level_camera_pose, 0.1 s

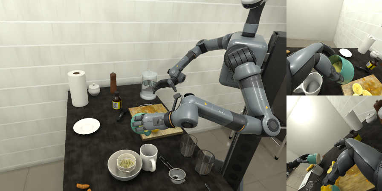R 160 515 1030, -11 14 -98, -99 1 11, 96, tips 17 -19 119, 30 112 120, 6 113 121, -19 113 117. L 31 492 667, -25 64 73, 95 1 31, 76, tips 17 2 124, 27 -88 125, 6 -93 125, -16 -86 121. Camera 702, 2 48 88, 100 -5 0
R540629508489514402401501511096t500500500i500500500m500500500r500500500 L508623417475564573595501531076t500500500i500500500m500500500r500500500

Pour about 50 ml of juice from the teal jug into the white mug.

Ri500501500 L508623417475564573595501531061t503468500i499519499m500511500r500503500
